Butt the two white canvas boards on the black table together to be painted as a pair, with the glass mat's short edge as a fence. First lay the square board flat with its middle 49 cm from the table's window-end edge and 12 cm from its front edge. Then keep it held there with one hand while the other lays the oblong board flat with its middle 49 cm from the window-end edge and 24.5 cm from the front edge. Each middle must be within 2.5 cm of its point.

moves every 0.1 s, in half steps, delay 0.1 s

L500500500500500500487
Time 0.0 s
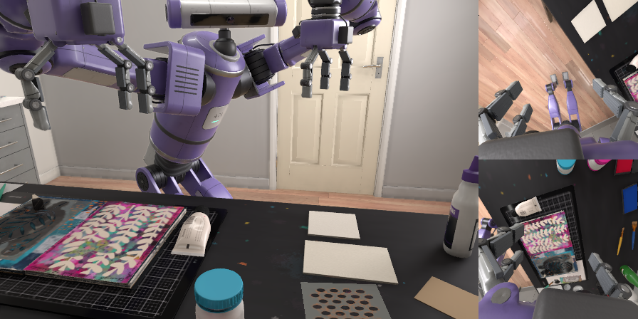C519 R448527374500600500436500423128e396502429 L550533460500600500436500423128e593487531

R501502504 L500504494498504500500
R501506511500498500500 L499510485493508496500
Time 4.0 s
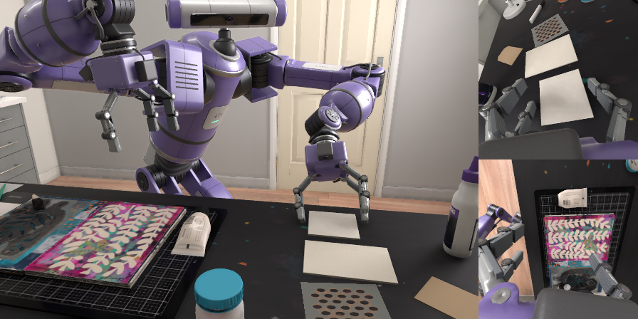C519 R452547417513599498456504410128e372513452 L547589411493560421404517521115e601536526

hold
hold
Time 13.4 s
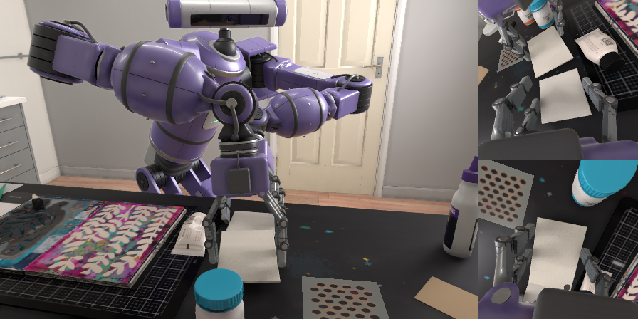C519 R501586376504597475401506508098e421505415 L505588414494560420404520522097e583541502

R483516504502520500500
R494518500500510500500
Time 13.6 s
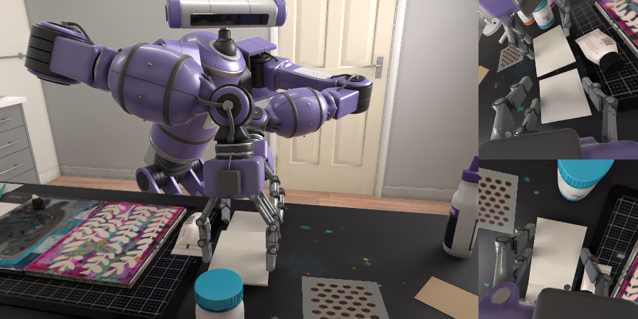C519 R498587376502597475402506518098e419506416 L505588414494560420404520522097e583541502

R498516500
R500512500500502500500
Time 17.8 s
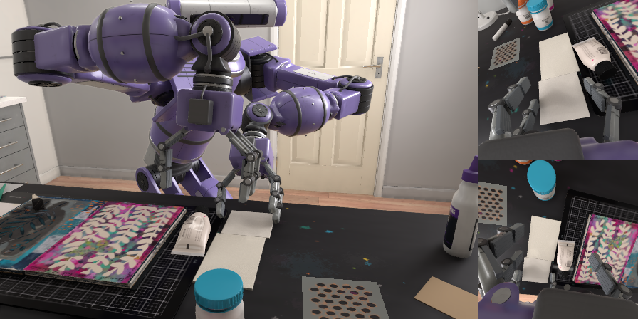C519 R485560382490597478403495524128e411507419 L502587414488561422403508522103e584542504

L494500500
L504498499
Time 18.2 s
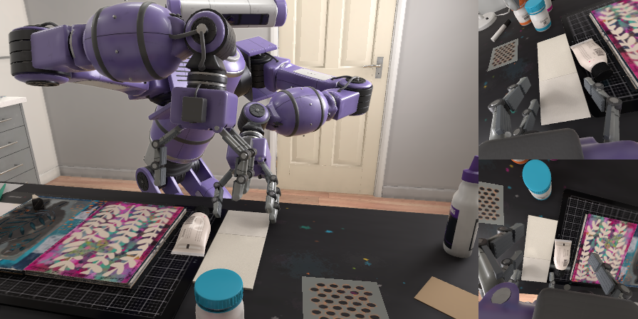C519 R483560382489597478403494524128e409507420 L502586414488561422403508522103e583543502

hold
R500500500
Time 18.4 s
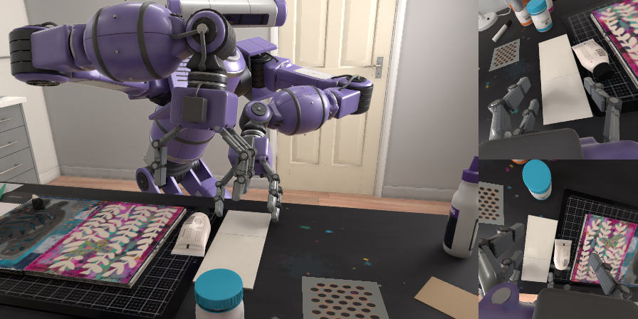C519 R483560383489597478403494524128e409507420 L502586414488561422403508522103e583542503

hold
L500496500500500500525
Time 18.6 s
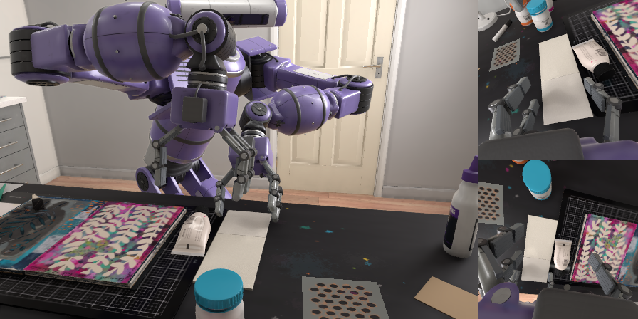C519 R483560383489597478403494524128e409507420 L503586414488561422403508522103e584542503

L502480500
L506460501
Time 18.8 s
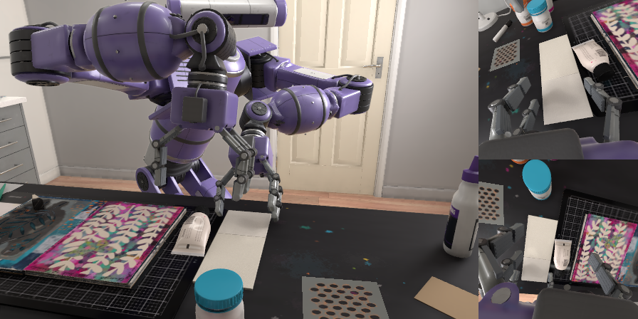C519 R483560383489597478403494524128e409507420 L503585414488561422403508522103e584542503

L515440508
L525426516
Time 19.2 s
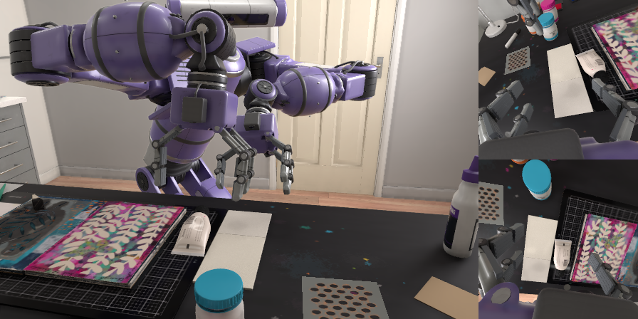C519 R483560382489597478403494524128e409507420 L507571416488561422403508522128e587533505

L541462535
L532480530
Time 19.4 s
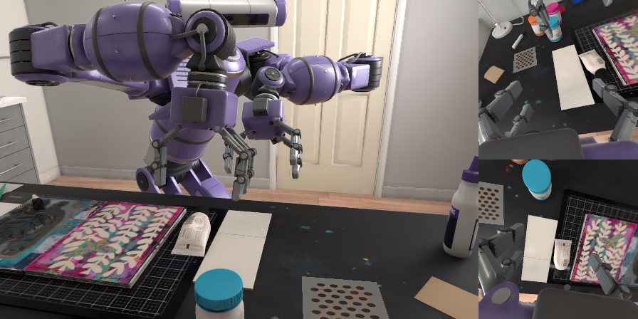C519 R483560383489597478403494524128e409507420 L512565421488561422403508522128e591527510

L517492516
L505498503
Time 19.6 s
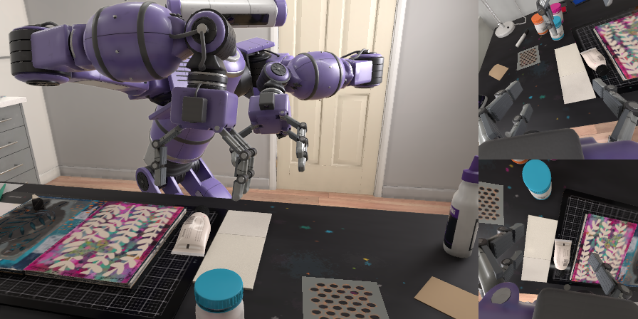C519 R483560383489597478403494524128e409507420 L515563424488561422403508522128e594526515

hold
hold
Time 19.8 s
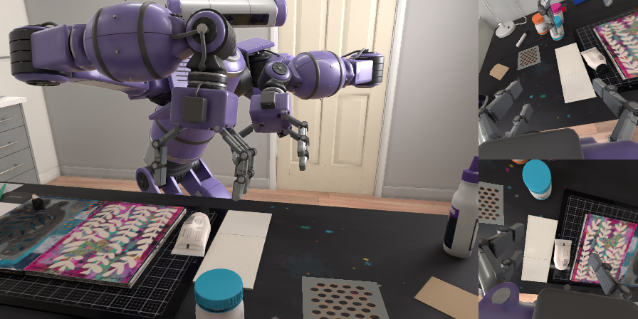C519 R483560383489597478403494524128e409507420 L515563424488561422403508522128e595525515

hold
hold
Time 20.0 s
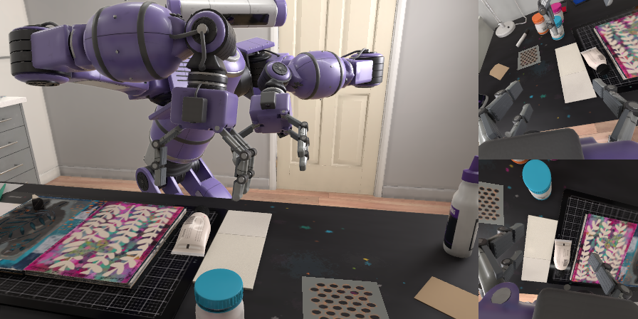C519 R483560383489597478403494524128e409507420 L515563424488561422403508522128e595525515

hold
hold
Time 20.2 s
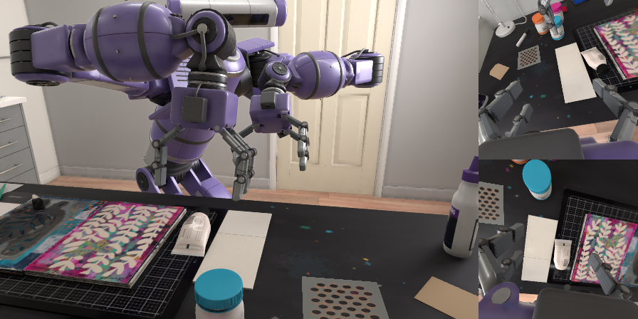C519 R483560383489597478403494524128e409507420 L515563424488561422403508522128e595525515

hold
hold
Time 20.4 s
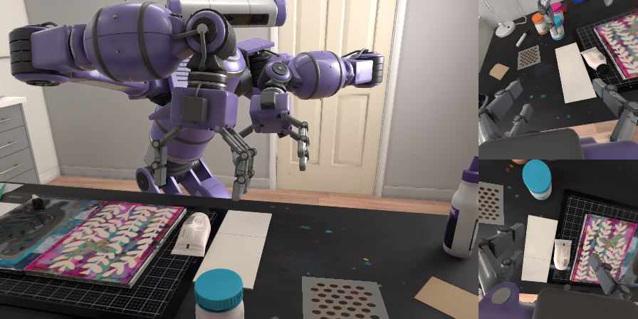C519 R483560383489597478403494524128e409507420 L515563424488561422403508522128e595525515

hold
hold
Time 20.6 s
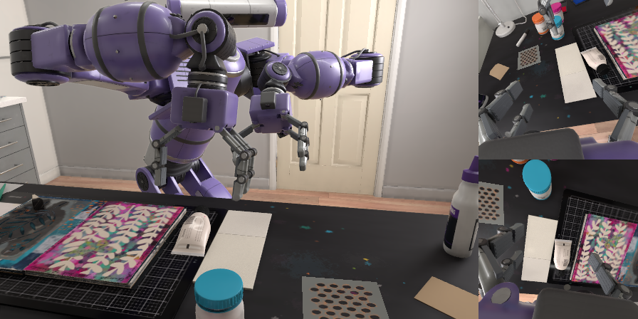C519 R483560383489597478403494524128e409507420 L515563424488561422403508522128e595525515

hold
hold
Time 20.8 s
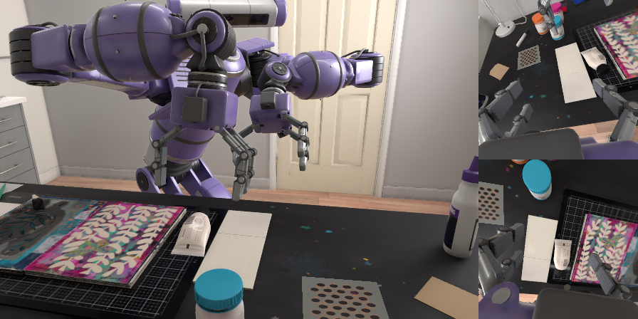C519 R483560383489597478403494524128e409507420 L515563424488561422403508522128e595525515

hold
hold
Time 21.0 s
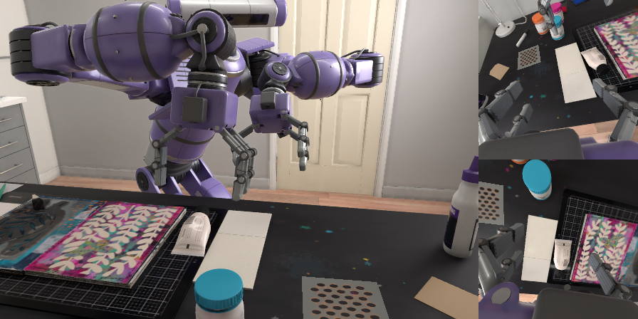C519 R483560383489597478403494524128e409507420 L515563424488561422403508522128e595525515

done
